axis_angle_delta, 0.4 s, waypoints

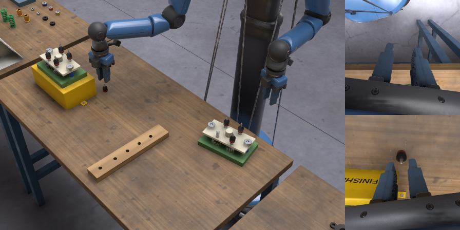R 432 -440 71, 0 1 -100, 0 100 1, 22. L 215 202 97, 0 0 -100, 43 90 0, 30. Base. Camera 1505 579 1215, -62 -39 -68, -54 84 0

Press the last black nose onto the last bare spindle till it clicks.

right position: 0.1 0.0 0.0; rotation: -0.66 0.75 0.06 0.5
left position: -0.1 0.1 -0.1
base: 0.0 0.0 0.0
